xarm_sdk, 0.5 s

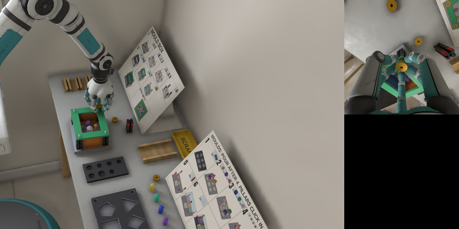R 525 183 107, 0 0 -100, -11 -99 0, 34, tips 0 -25 146, 23 -8 146, 15 20 146, -14 21 146, -24 -7 146. Base. Camera 204 -952 1335, 36 60 -72, 92 -36 15
arm.set_servo_cartesian([525.5, 182.7, 106.8, 179.7, 0.2, -6.1])
arm.set_gripper_position(181)
arm.move_thumb(0.0, -24.7, 146.0)
arm.move_index(23.3, -7.6, 145.9)
arm.move_middle(14.6, 19.6, 146.1)
arm.move_ring(-14.5, 20.7, 145.7)
arm.move_little(-23.8, -7.0, 146.2)
base.move(0.0, 0.0, 0.0)

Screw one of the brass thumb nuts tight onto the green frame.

arm.set_servo_cartesian([525.4, 183.2, 106.7, 180.0, 0.3, 53.2])
arm.set_gripper_position(188)
arm.move_thumb(0.0, -25.5, 145.8)
arm.move_index(24.3, -7.6, 146.9)
arm.move_middle(14.9, 20.3, 146.1)
arm.move_ring(-15.5, 20.7, 146.8)
arm.move_little(-24.0, -7.4, 146.3)
base.move(-0.2, -0.2, 0.0)
